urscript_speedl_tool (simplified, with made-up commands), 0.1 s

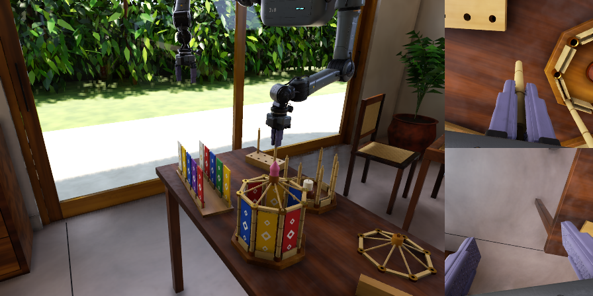R -188 221 1494, 0 100 0, 79 0 -61, 94. L 230 422 1099, -1 100 0, 60 1 -80, 11. Base. Camera 600, 0 38 93, 100 -1 0

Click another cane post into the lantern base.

right: speedl(in_tool([0.000, 0.000, 0.000, 0.00, 0.00, 0.00]), a=5)
right: rq_move(0)
left: speedl(in_tool([-0.055, 0.210, 0.028, 0.00, 0.00, 0.00]), a=5)
left: rq_move(254)
set_base([0.000, 0.000, 0.00])
